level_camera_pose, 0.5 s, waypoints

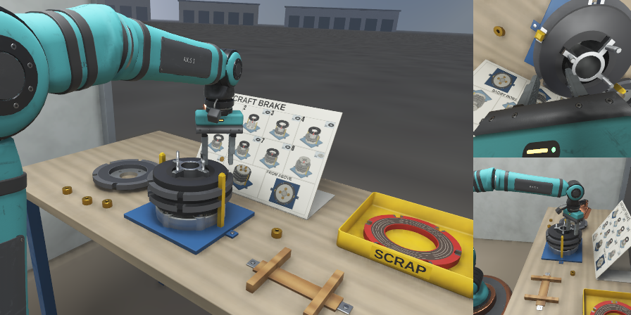R -33 322 843, 0 100 0, -99 0 -14, 51. Camera 482, 1 35 94, 100 -4 0
R492581461500600500401500486051

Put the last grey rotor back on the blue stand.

R484570469500600500401500486061
